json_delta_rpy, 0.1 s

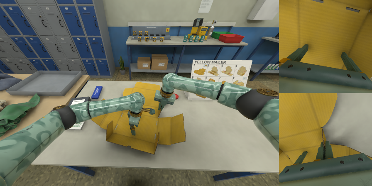R 559 -93 845, -4 9 -100, -17 -98 -8, 4. L 461 51 795, 0 -1 -100, -98 18 0, 110. Base. Head 5 43. Camera 171 7 1323, 73 7 -68, 9 -100 0

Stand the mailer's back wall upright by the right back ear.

{"right": {"position": {"x": -15.1, "y": 2.6, "z": 2.1}, "rotation": {"roll": -0.8, "pitch": -1.4, "yaw": -0.1}, "grip": 0.05}}
